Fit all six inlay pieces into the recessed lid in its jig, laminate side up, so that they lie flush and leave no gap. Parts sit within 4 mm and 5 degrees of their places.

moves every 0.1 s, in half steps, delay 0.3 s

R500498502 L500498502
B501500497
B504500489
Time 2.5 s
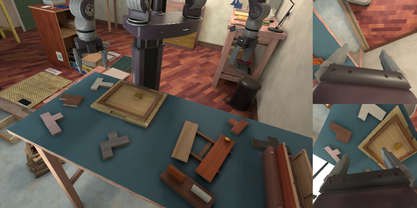C540 R440593414500600500584500554094e458478450 L614589453501600500585499553094e590481495

B508501478
B512501467
B516501456
B520500447
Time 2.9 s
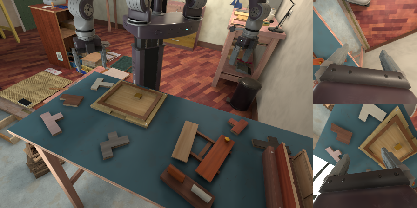C540 R437593416500600500586500551094e456478450 L613589449501600500587499550094e590481491

B523500439
B526500432
L497502492 B527501426
B528501422
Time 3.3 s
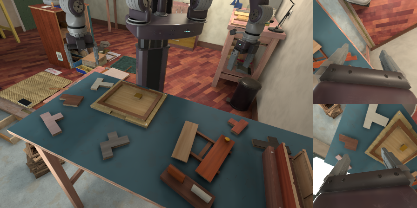C540 R428592422500600499592501540094e451478452 L606589433501600500592500538094e588481479

B529501420
B530500420
B529500420
B528500423
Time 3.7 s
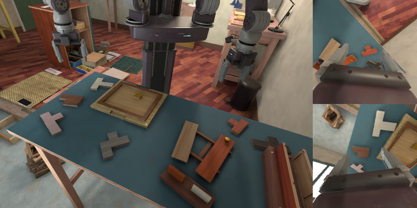C540 R409593434500600500599500515094e439478459 L584589400501600500599499514094e578481448

B527501427
B525501432
R505496503 B521501439
B518501448
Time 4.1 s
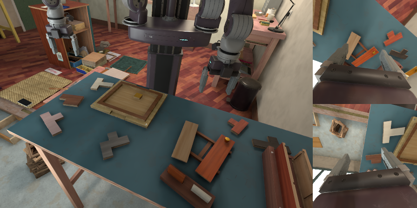C540 R395593450500600500600500492094e430478468 L558589377501600500600499491094e563481425

B516500457
B512500468
B509500480
B505500492
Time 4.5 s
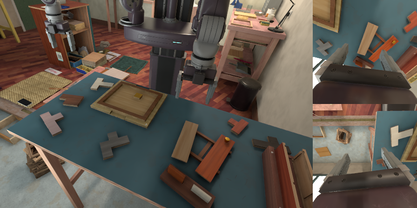C540 R388593464500600499597500476094e427477476 L537589366501600499597499475094e551481412

hold
hold
hold
hold
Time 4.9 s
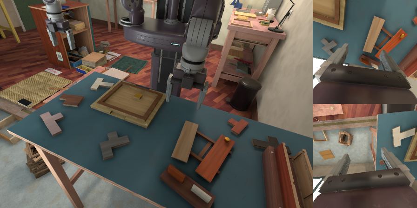C540 R387593466500600500596500473094e426477477 L532589363501600500596499472094e547481409

hold
hold
hold
hold
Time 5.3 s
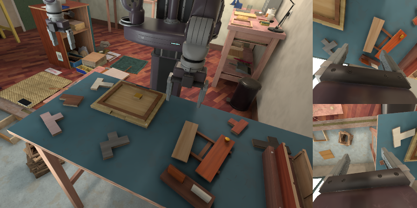C540 R387593466500600500596500473094e425477477 L532589363501600500596499472094e547481409

hold
hold
R506502477500492500495
R512510449500482500500
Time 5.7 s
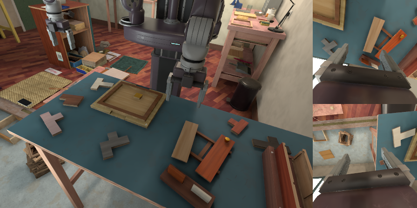C540 R387593466500600500596500473094e425477477 L532589363501600500596499472094e547481409

R516516422500474500500
R519520406500468500500
R522522397498464500500
R522522395498464500500
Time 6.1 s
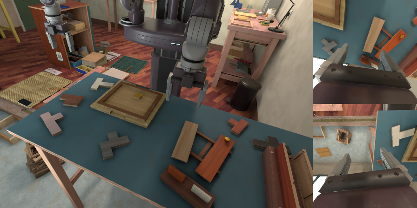C540 R388594459500600500598500481089e425478474 L532589363501600500596499472094e547481409

R522522395498464500500
R522524395498464500500
R522526395498464500500
R522526395498464500500
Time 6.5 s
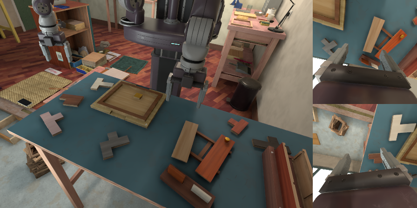C540 R392600434500600501599500510089e426485457 L532589363501600500596499472094e547481409

R522528395498462500500
R522530397498464500500
R520532398498464500500
R520534398498464500500
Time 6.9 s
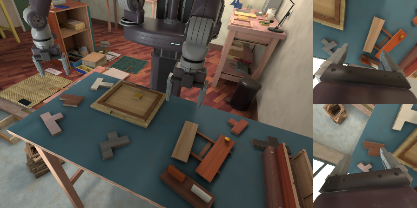C540 R396606414500600501595500533089e427492446 L532589363501600500596499472094e547481409

R520538399498466500500
R519544406498468500500
R516548422498472500500
R513548443496480501500
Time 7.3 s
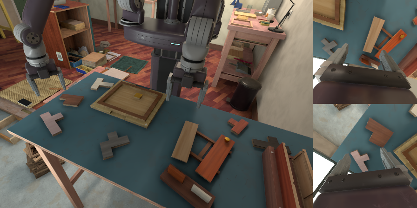C540 R399613392500600501583499556089e429504433 L532589363501600499596499472094e547481409

R509542468496488501500
R504532489
R502516500
hold
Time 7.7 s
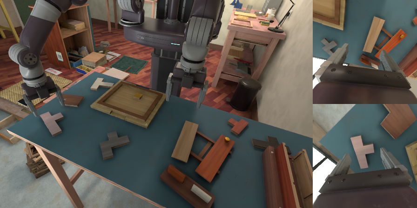C540 R402625377500600501571499570089e432524423 L532589363501600500596499472094e547481409

hold
hold
hold
hold
R503494506
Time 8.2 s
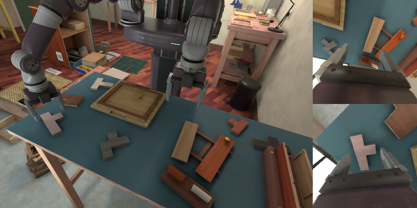C540 R402627376500600500571500571089e431526423 L532589363501600500596499472094e547481409

R505494505
hold
hold
hold
hold
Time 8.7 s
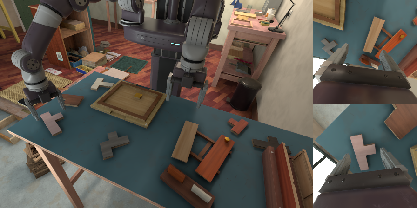C540 R402627377500600500571500571089e431525423 L532589363501600500596499472094e547481409

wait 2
R502506502
R502518502
R502524502
R502524502500500500500
R502520502
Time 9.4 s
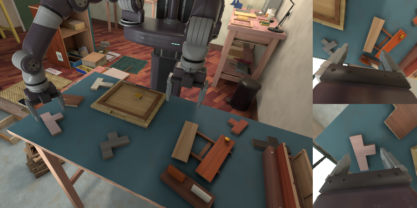C540 R402629377500600500571500571089e431527423 L532589363501600500596499472094e547481409

R502516502
hold
hold
R505496503
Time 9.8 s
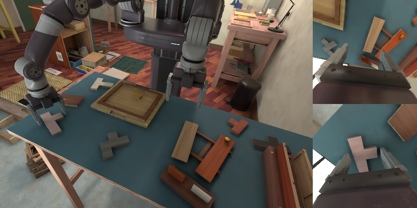C540 R402634377500600500571500571089e431531423 L532589363501600500596499472094e547481409

hold
R502496502
R502496502500500500476
hold
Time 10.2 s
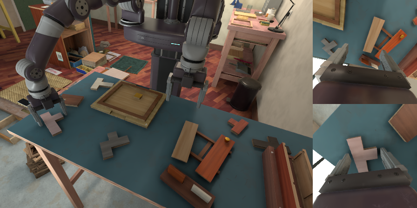C540 R402635377500600500571500571089e431533423 L532589363501600500596499472094e547481409

hold
hold
hold
R502496502500500500492
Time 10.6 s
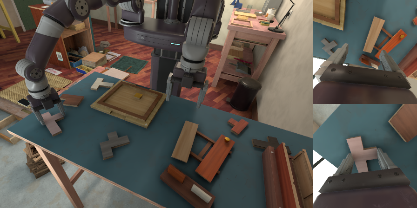C540 R402635377500600500571500571071e431533423 L532589363501600500596499472094e547481409

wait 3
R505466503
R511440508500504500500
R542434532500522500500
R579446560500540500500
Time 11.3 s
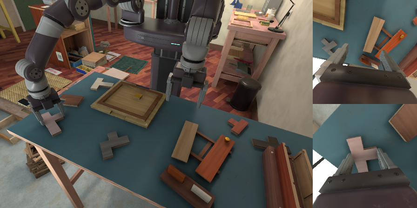C540 R402635376500600500571500571071e431533423 L532589363501600500596499472094e547481409

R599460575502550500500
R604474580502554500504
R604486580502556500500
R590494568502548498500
